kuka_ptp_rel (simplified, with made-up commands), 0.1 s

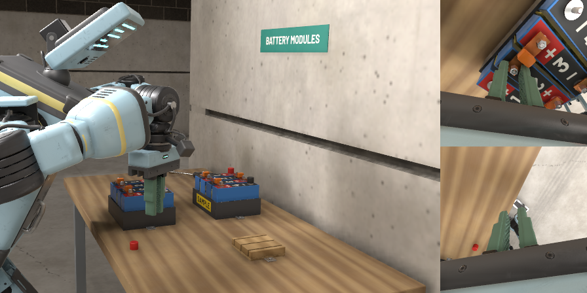R joints 119 82 -74 126 102 -105 81, 368 -386 198, -1 0 -100, -57 -82 0, 13. L joints 135 51 -107 133 -83 80 -143, 370 197 119, -1 0 -100, -68 -73 0, 17. Torso joints 401. Base. Camera 366 -1360 495, 13 98 -17, 99 -13 3

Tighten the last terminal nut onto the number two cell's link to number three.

L: GRIP(24.1)
